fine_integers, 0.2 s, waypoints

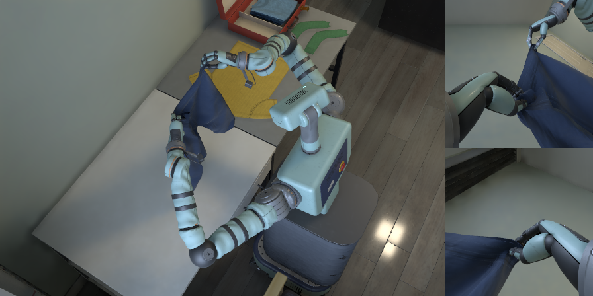R 484 10 749, 77 41 -49, 44 23 87, 0, tips 15 34 103, 17 47 106, 4 44 104. L 485 197 642, 50 -62 -61, -38 47 -79, 2, tips 14 -36 103, 19 -51 105, 3 -50 106. Base. Camera -186 842 1955, 31 -41 -86, -85 -53 -6
48368,1027,74906,12061,20108,11703,0,1458,3449,10339,1727,4691,10578,404,4414,10395,48516,19713,64154,-8564,24319,-12011,153,1384,-3622,10252,1880,-5056,10543,336,-5014,10554,0,0,0

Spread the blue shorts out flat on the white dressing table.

47521,1160,77287,11709,20096,12112,0,1740,6189,8771,1622,2377,9364,401,3753,9981,47701,16345,62053,-8163,25363,-11318,0,1708,-6179,8815,1643,-2896,9502,376,-4035,9976,76,30,0
